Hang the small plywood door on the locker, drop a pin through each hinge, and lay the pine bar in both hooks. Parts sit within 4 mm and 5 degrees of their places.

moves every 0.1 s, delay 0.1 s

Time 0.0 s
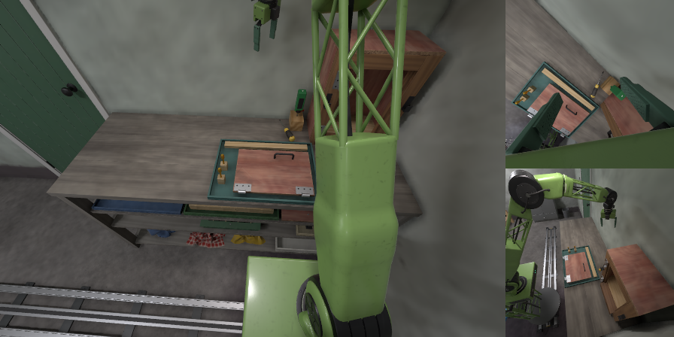C552 R515584482497598518560487579104e534496359

hold
B500502499
B500506496
B500513491
B500519486
B500526482
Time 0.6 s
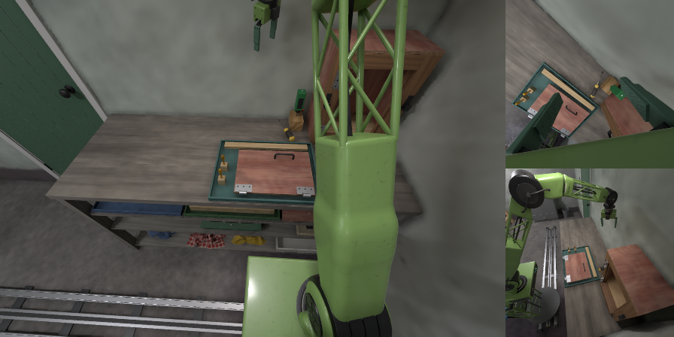C552 R515584482497598518560487579104e534496359

B499532479
B498538474
B498544470
B497549467
B494554464
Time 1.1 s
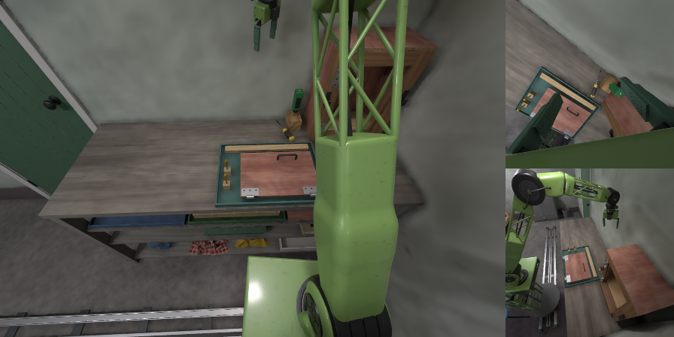C552 R515584482497598518560487579104e535496359

B492558462
B491562459
B488565457
B485567455
B483569453
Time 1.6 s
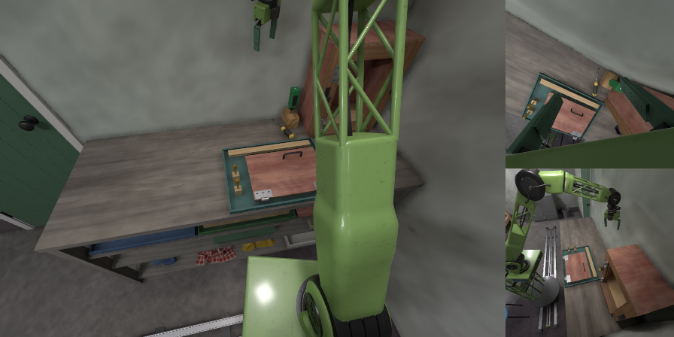C552 R515584482497598518560487579104e536496360

B480570453
B477570452
B475569452
B472568453
B470565454
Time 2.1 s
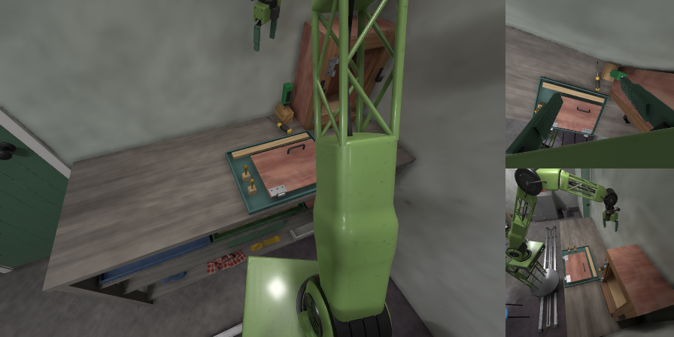C552 R515584482497598518560487579104e536496360

B470562455
B469558457
B468554459
B469550461
B470545463
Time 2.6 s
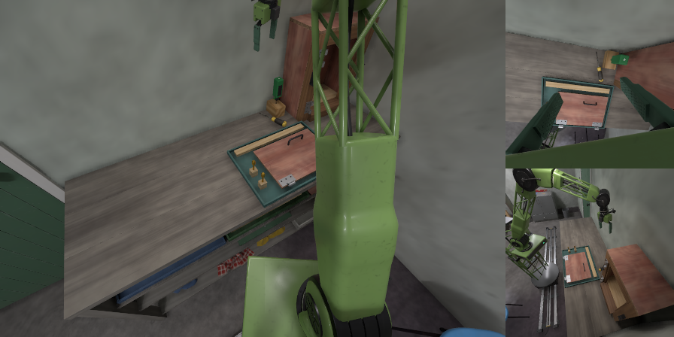C552 R515584482497598518560487579104e535496361

B472540467
B474535471
B476530474
B479525478
B483519482
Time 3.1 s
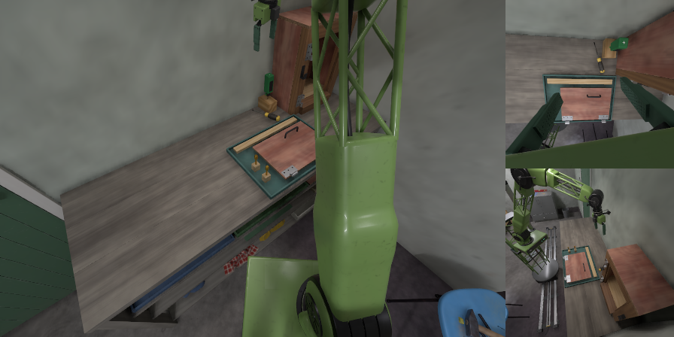C552 R515584482497598518560487579104e535496360

B487514487
B492510491
B496505495
hold
hold
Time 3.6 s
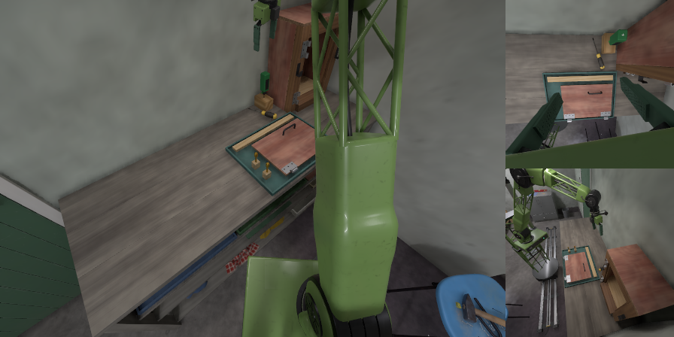C552 R515584482497598518560487579104e534496359

hold
hold
hold
R503509499499496502460
R507519498498492504460
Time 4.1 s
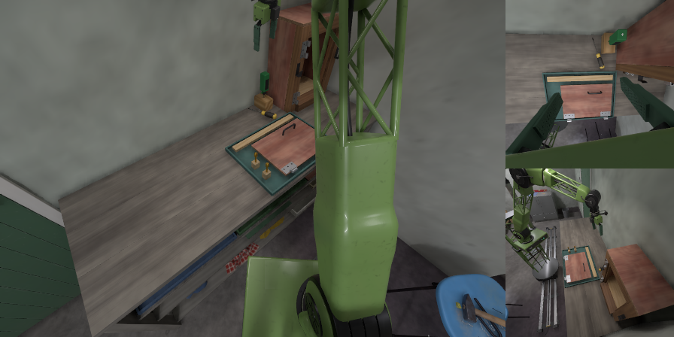C552 R515584482497598518559488580104e534496359

R512527498498489507460
R513532497497487509460
R515536495497485509460
R516538496497484509460
R516537494497484510471
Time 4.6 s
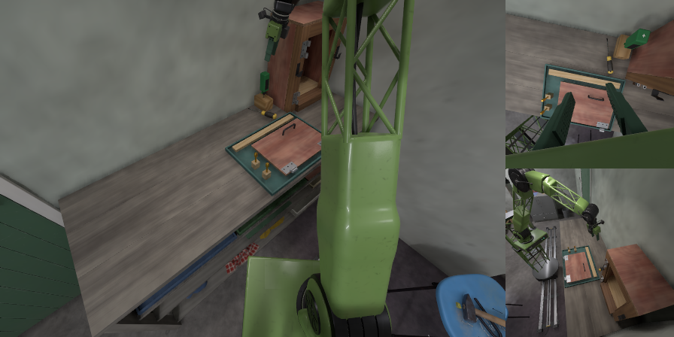C552 R520599480482598511543497590054e541499364

R516538494497485510500
R516538494497485510500
R516537493498484510500
R517538493498484510500
R517538492497484511500
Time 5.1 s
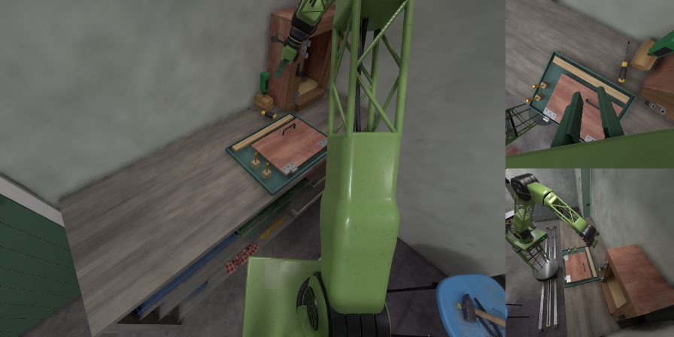C552 R530621476461592498511507599025e551508374

R517538492498484511500
R518538492498485510500
R517537491498485510500
R517538492498484511500
R517538492498484511500
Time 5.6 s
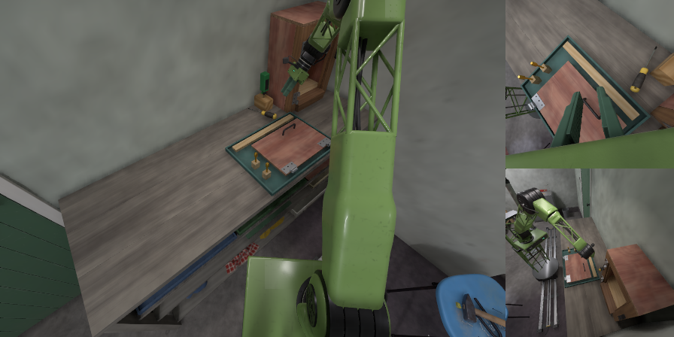C552 R539641472447583481480510597025e562522388

R518537492498485510500
R517537491498485510500
R517538491498485510500
R517537492499485510500
R515535492499486510500
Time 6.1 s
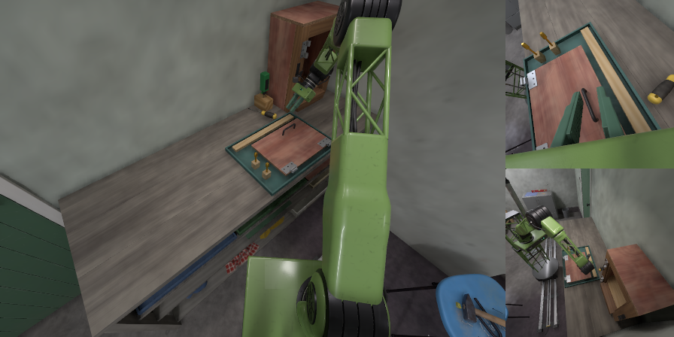C552 R548661467441571462452506587025e572541401

R512530492499488509500
R508525492499491506500
R503516494499495503500
R499510496499497501500
R498504497500499501500
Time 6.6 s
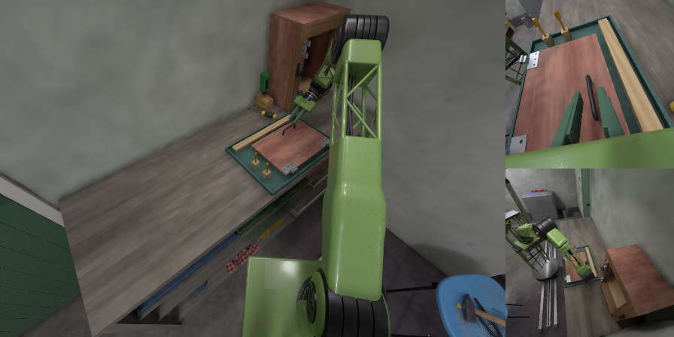C552 R553674464440563451438501578025e576557409

hold
R500500500
hold
hold
hold
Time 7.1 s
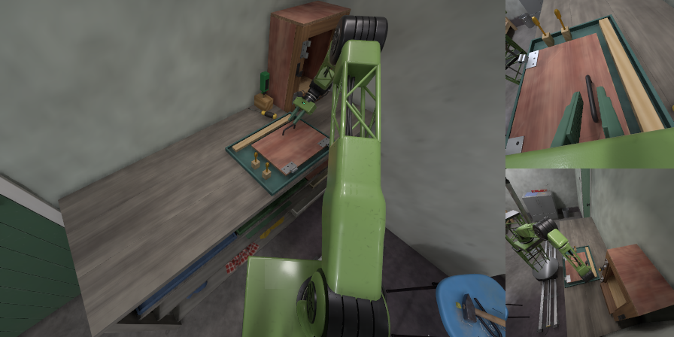C552 R552675463439563451437500578025e576558410

R496504496
R492509493
R488513490
R486515488
R486515488500499499500
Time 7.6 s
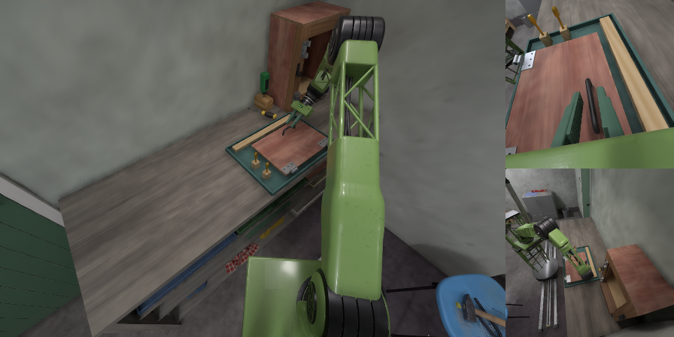C552 R548680460439563451437500578025e575558410

R487514488
R488513490
R490511492
R492508494
R494506495
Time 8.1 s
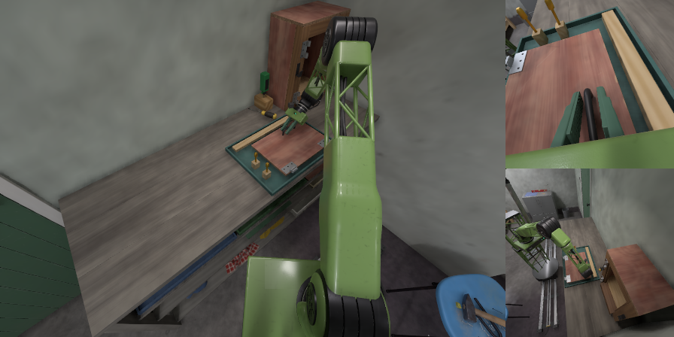C552 R542686455440563451437501577025e570558411

R496504497
R498503498
hold
R500500500
hold
hold
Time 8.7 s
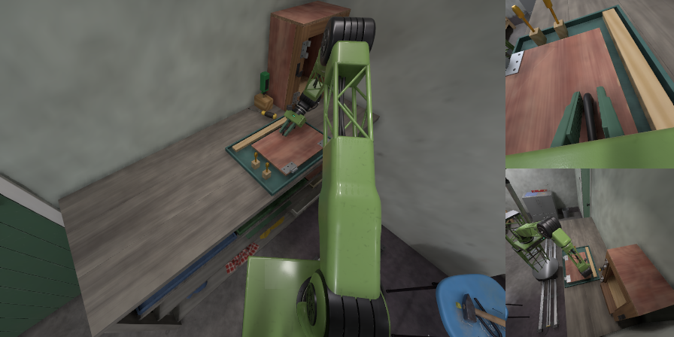C552 R540688453440563451437501577025e569559411

R500500500500500500475
hold
hold
hold
hold
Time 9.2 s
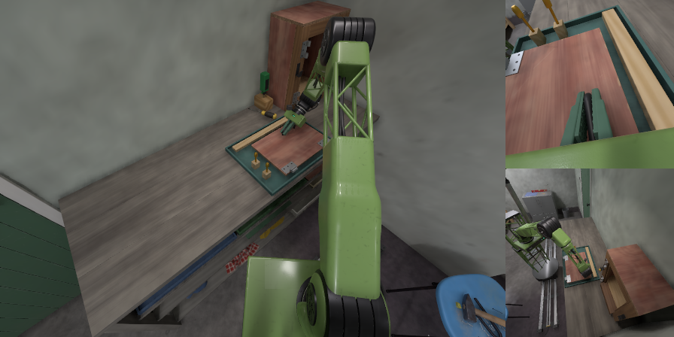C552 R540688453440563451437500577010e569559411

hold
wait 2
R501494499503500503500
R502488498507500506500
R503481496510500509500
R504478495512500510500
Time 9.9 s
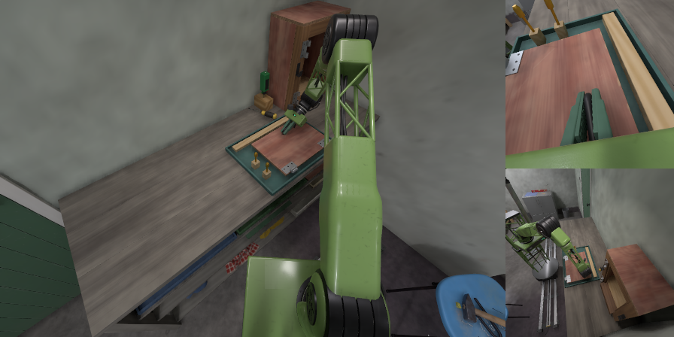C552 R540686453438563454437494577009e570556410

R506475493513500511500
R507472492514500512500
R509471491514500512500
R510469489514500511500
R512465487514500511500
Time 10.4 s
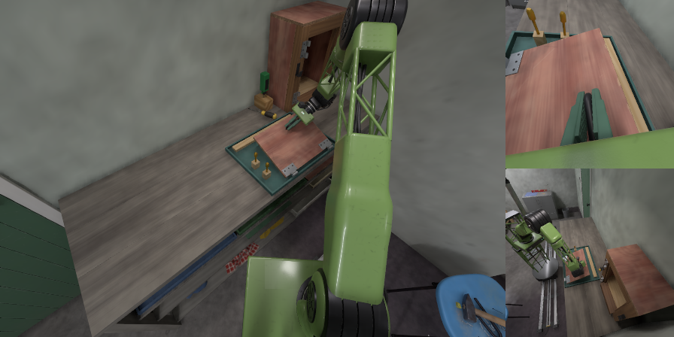C552 R543673449425559470441463572009e578543401

R513465486514499512500
R514465485514499511500
R514464483513499511500
R516461481513499511500
R516461481512500511500
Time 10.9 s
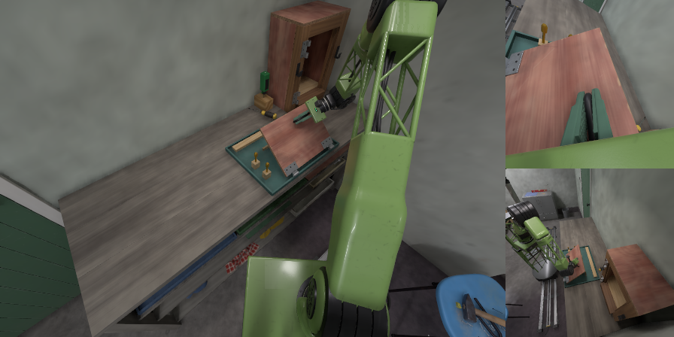C552 R550655442414548484453433557009e587529389

R515463483510500510500
R513468485508499508500
R510477489506499505500
R506485493504500504500
R503492496
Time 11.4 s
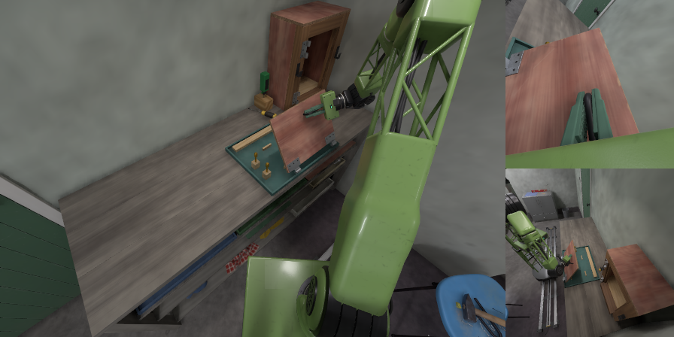C552 R556639433407536492464416542009e594520378

hold
hold
R500499500499500500500
R500498501
R502493504498501501500
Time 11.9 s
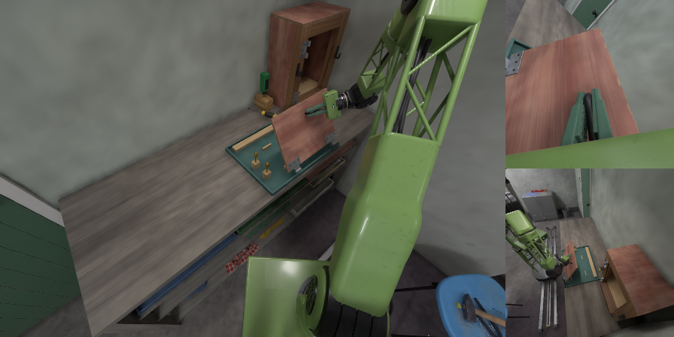C552 R557637432406534493466415541009e595519377

R503488509498501503500
R506485514498502504500
R507482518498502506500
R509478523496503507500
R512477530496505509500
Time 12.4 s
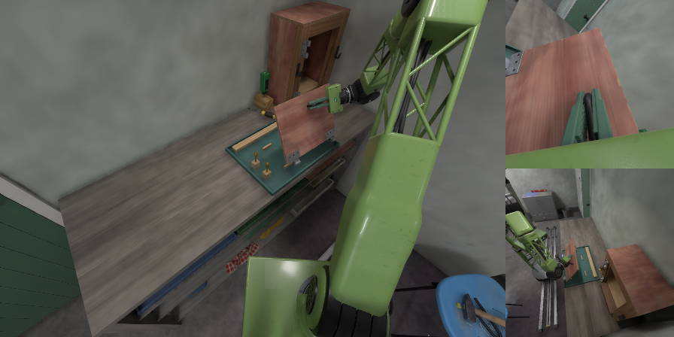C552 R560630439404526494474415545009e596520378

R515475536495506510500
R518474540494507512500
R520475544494507513500
R522478547494508514500
R524482549493508514500
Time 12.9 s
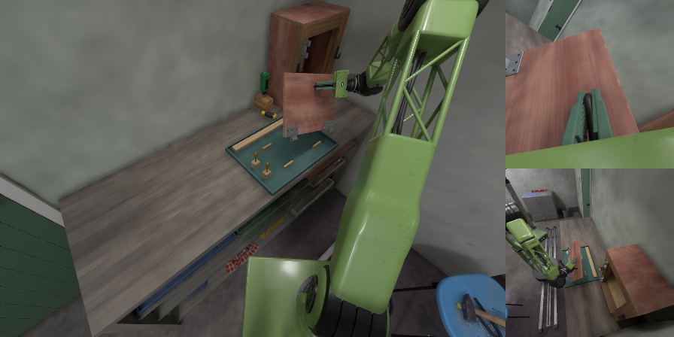C552 R569617460400505504498417555009e601528383

R526485549493508514500
R527488549492508515500
R528490549492508516500
R528494548492508516500
R529496547493507516500
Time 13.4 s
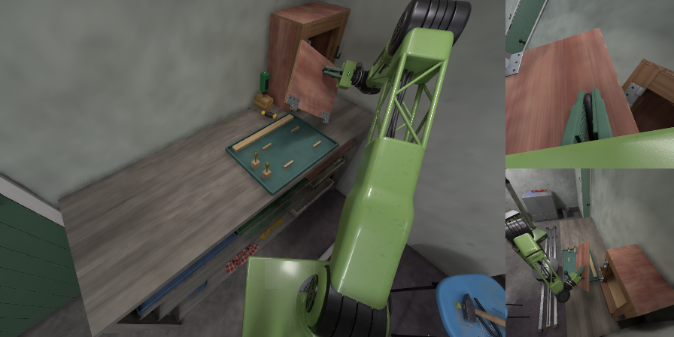C552 R583611487404480519527428564009e609546393

R529498546493507517500
R529502545493506517500
R529505543493506518500
R529508541493505518500
R527512540493505519500
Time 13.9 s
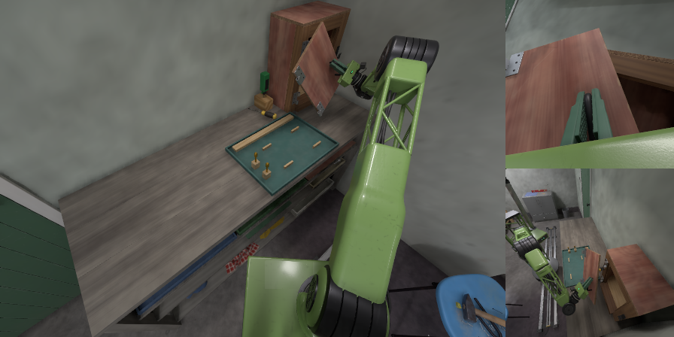C552 R599612510416456533553448567009e614569403

R527516539494505519500
R526520538494506519500
R525522536494506518500
R523523533495505517500
R521524530495504516500
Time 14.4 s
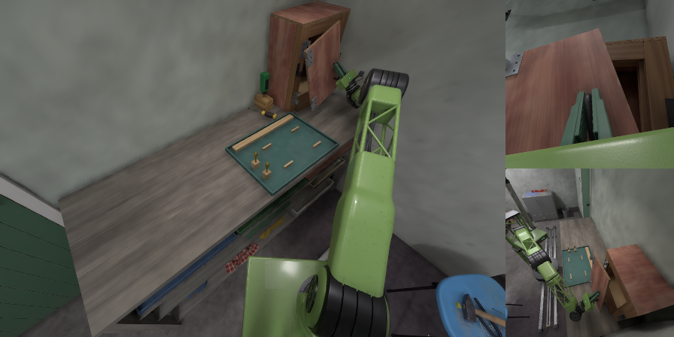C552 R613622530437436544572475565009e616596412

R518523526495504515500
R514518522496504513500
R510514517496503510500
R509512513497503508500
R507508509498502506500
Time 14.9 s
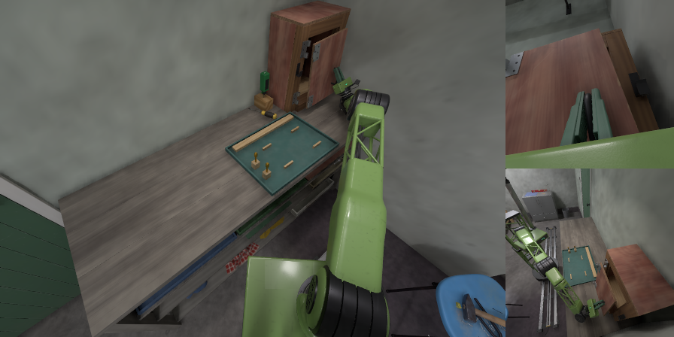C552 R621634542454428552579494562009e614618417

R504504506498501505500
hold
R500497501
hold
R500498501499500503500
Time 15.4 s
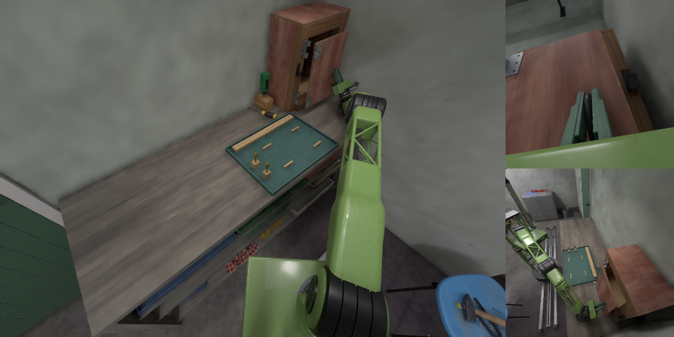C552 R623636544457427554580498560009e613622418

hold
hold
R499497502500500503500
R497497504
R496498505499500503500
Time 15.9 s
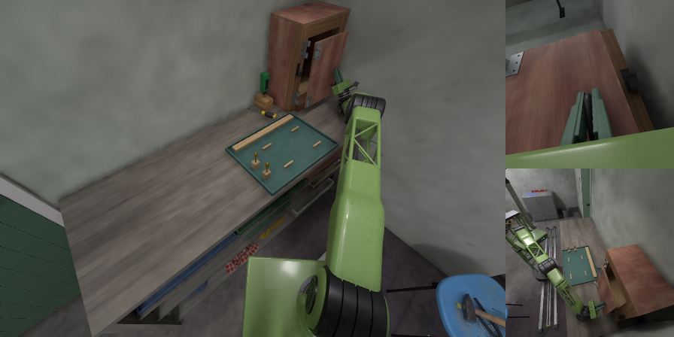C552 R622636544458426553579499561009e613623418

R496497505499500503500
R495496506
R494497507
R495497506499500503500
R496497505
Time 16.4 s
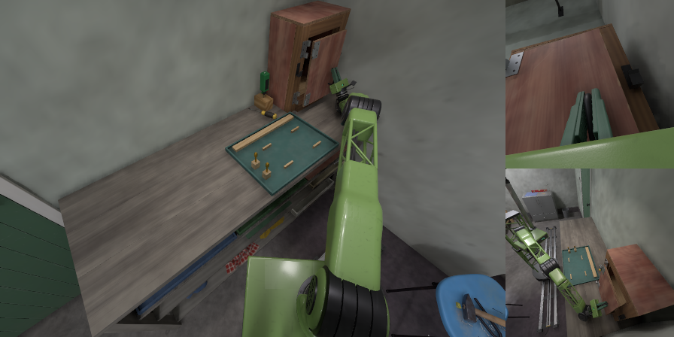C552 R620636548459426554580500561009e611626419

R496498504
R498498503
hold
R500497501
hold
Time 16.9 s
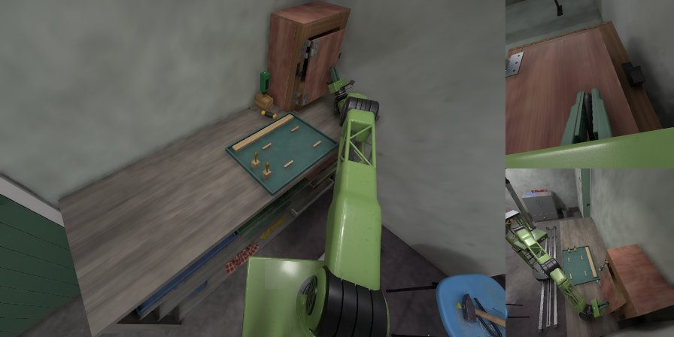C552 R619636549459426554580500561009e610627419

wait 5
R501496501
hold
hold
hold
R498497501
R497496503
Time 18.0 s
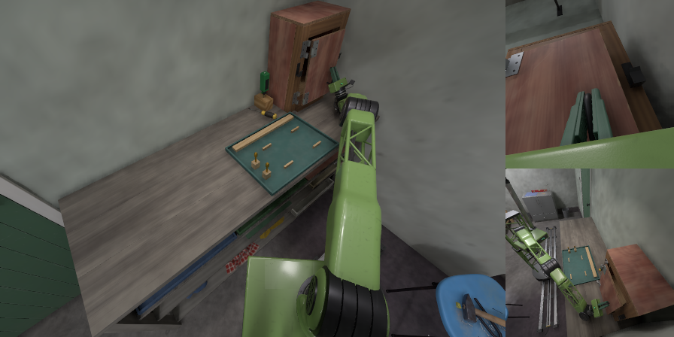C552 R619636549459426554580500561009e610627419

R496496505
R496497506
R496497506
R496496505
R494496503
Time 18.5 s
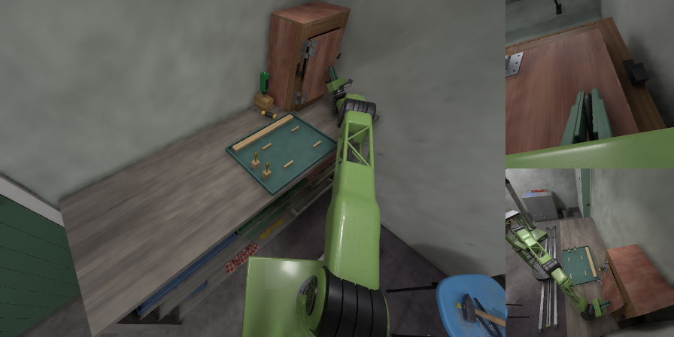C552 R617635552459426554580500561009e608630420

R493497501
R493497502500499503500
R495497505
R494498509499498502500
R494498510499498502500
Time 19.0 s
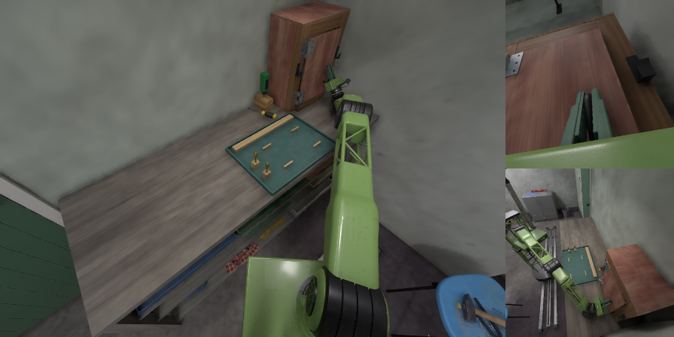C552 R613635553459426553579501561009e606632421

R494500510499498502500
R494499510499499502500
R496499507
R498499504
hold
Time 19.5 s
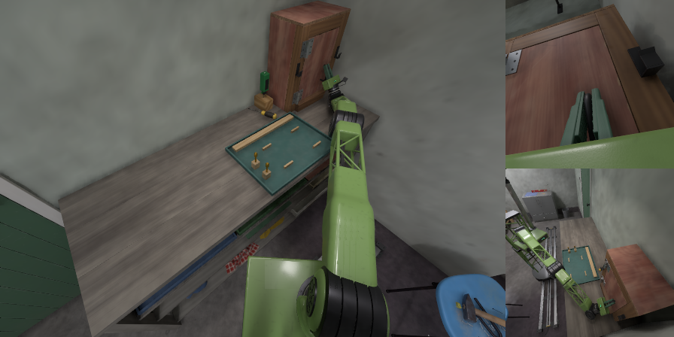C552 R611636557458425551577500563010e604644421

hold
R501500500498500499514
R502500498499500499507
R502500498
hold
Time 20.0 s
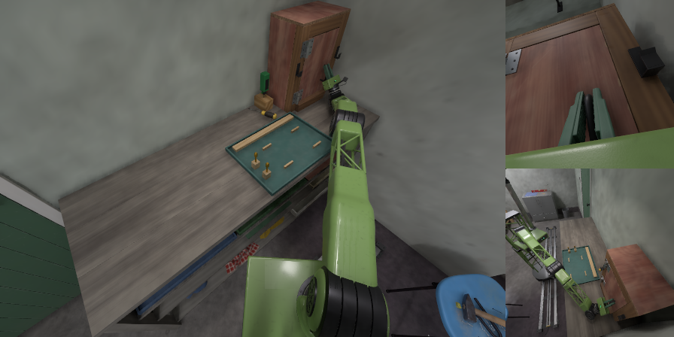C552 R611635557458425551577500563017e604643421

hold
hold
hold
hold
hold
R506499493500500500509
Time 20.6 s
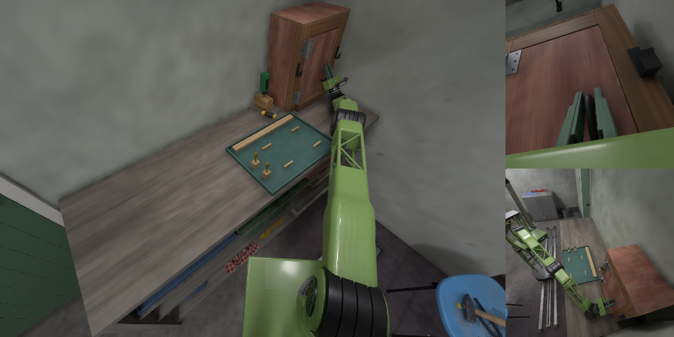C552 R611636557458426552577500563017e604642421

R513498484
R519495476499499499500
R518498473499499498500
R512498468498499495500
R504498464495498492500
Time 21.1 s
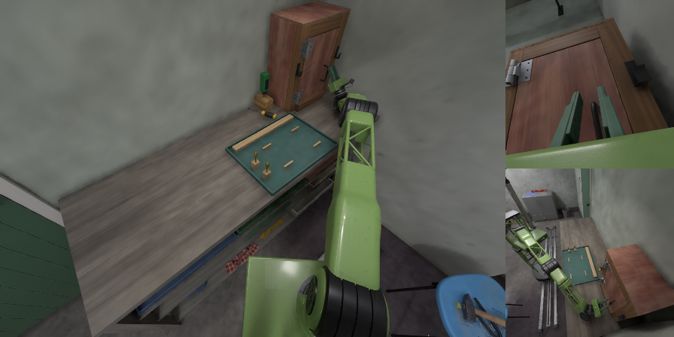C552 R618635548457427553577500564026e610626419

R492497460493497489500
R483500457492496487500
R475502454491495486500
R470502452491494486500
R467504452491494486500
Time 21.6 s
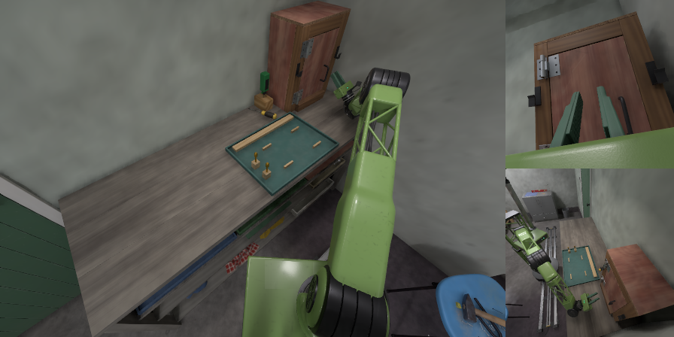C552 R613635526443443559574495567026e616592411

R465507453490495485500
R463509454490495485500
R461511455490495485500
R460515457490495484500
R461514456490495483500
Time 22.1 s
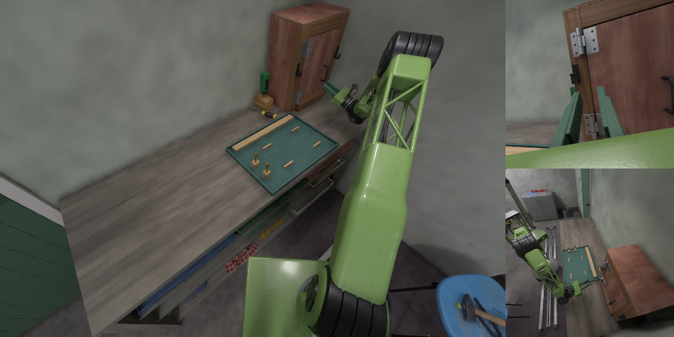C552 R595639502428470563567491573026e614563401

R462514455490495484500
R463515454490495484500
R464514454490495484500
R465511453490494484500
R465510451490494485500
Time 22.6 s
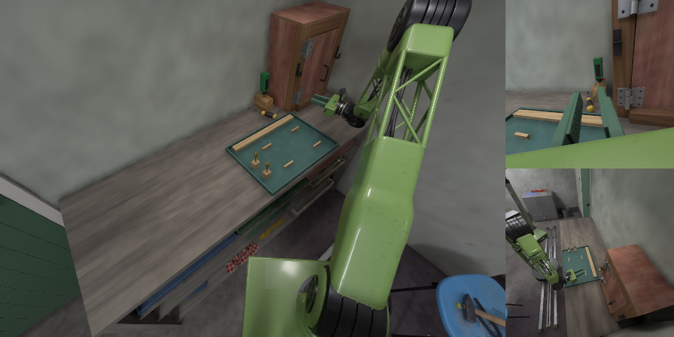C552 R575646478420503560559487579026e606541392

R467510451490495485500
R468510450490495485500
R468509450490495486500
R468510451490495485500
R469511451490496485500
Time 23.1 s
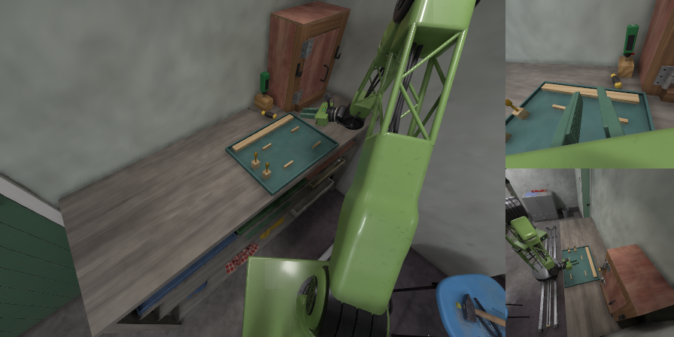C552 R557651452420533550549488586026e594522381

R468512450490496485500
R468512451490495484500
R468512452490495484500
R468513452490495485500
R469513451490495485500
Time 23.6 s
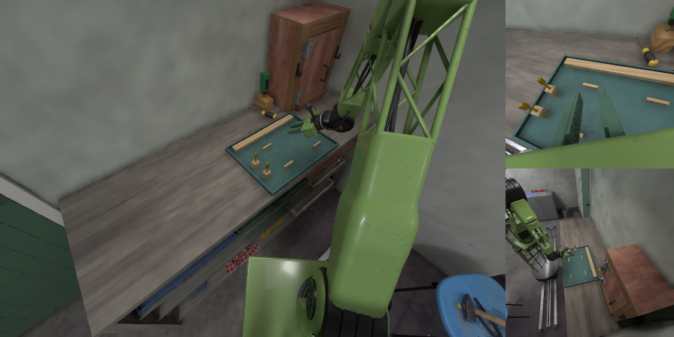C552 R540656426430561537540491591026e577507370

R469512451491495485500
R470511451491495486500
R473510453491496487500
R477510459492497489500
R482509467494497491500
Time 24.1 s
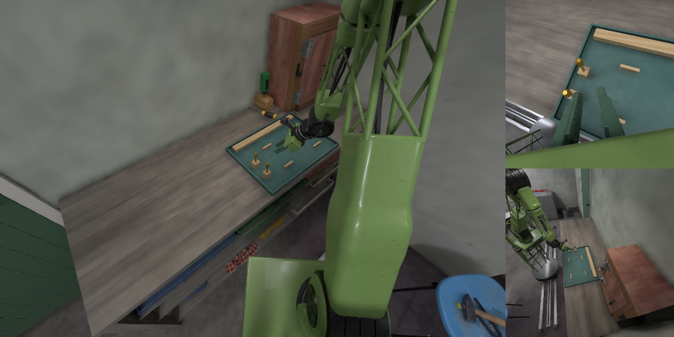C552 R524663400446582520532497595026e557498363

R489510479496498494500
R494508489498499497500
R497505496
hold
R500501500
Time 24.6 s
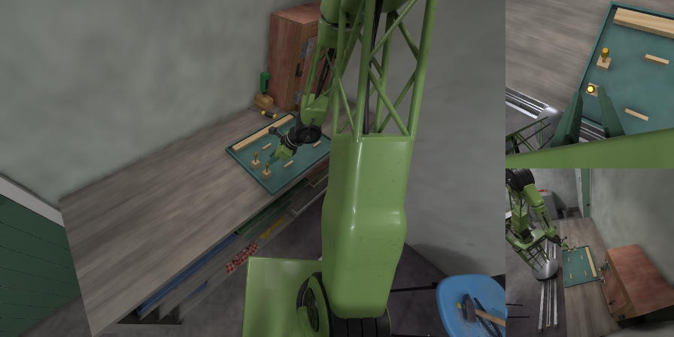C552 R518667390453587514529500596026e548497362

hold
hold
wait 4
R499500500
hold
hold
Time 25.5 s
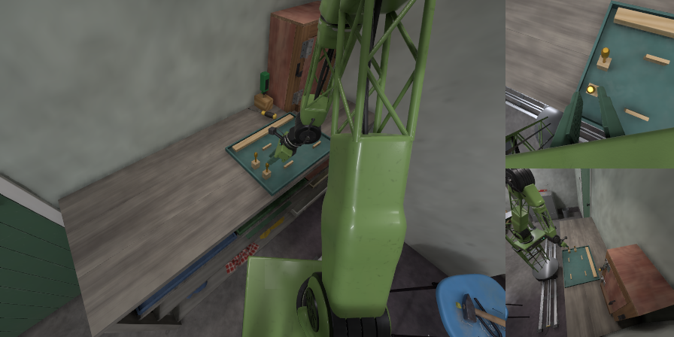C552 R518667390453587514529500596026e548498362

hold
R499505501500500499512
R499511501
R498514501
R498515501
R497515501
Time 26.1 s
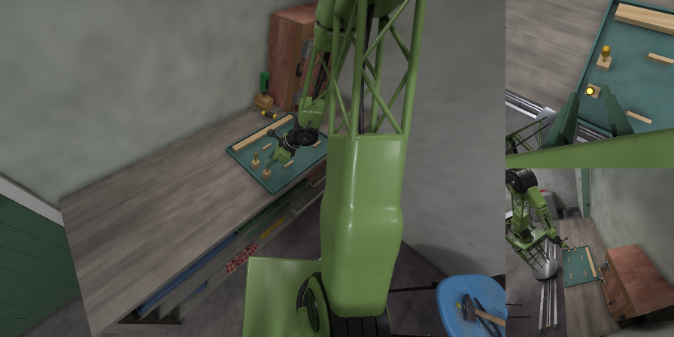C552 R518671391454588514529500596038e547501366

R498515501
R499512500
R499509500
R499505501
R500503500
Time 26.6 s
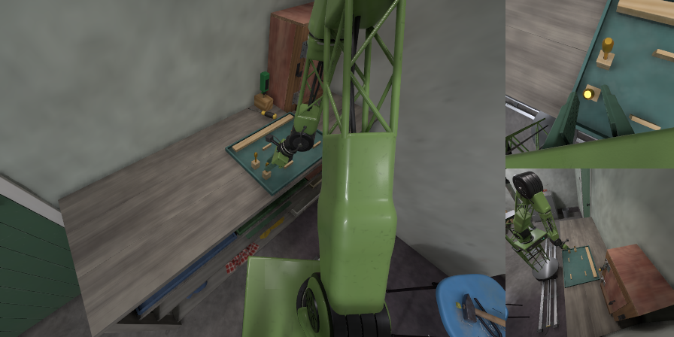C552 R517678391454588514529500596038e546507373

R500502500
hold
hold
R500500500500500500462
hold
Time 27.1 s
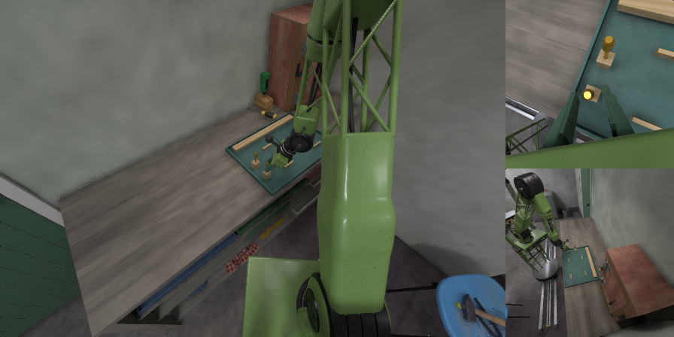C552 R516679391454588514529500596038e546508374

hold
hold
hold
hold
hold
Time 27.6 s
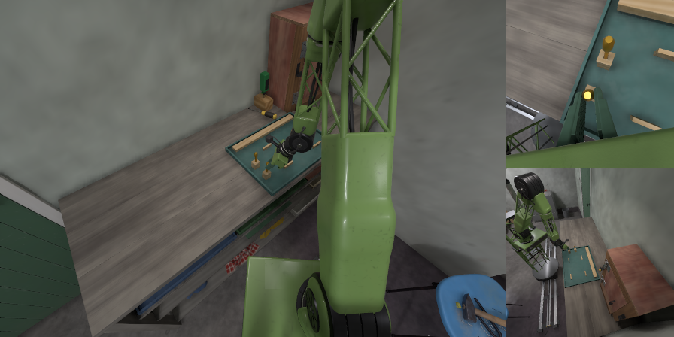C552 R516679391454588514529500596015e546508374

hold
R500492500
R500483500
R500475500
R500472500
R500472500
